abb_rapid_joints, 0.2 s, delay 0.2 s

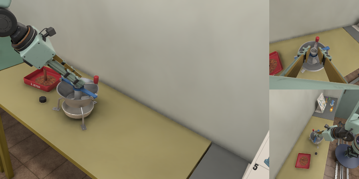R joints -32 44 141 -126 46 7, 647 160 177, 61 -30 -73, -45 -89 -2, 36. Torso joints 166. Camera 71 -470 714, 71 44 -55, 59 -80 12
MoveAbsJ [-32.4,43.6,141.3,-126.0,45.7,7.2], vmax, fine, tool0;
g_MoveTo 35.9;
Set_torso [166.3];

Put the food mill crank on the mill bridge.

MoveAbsJ [-33.2,45.3,141.5,-126.1,48.7,9.5], vmax, fine, tool0;
g_MoveTo 26.4;
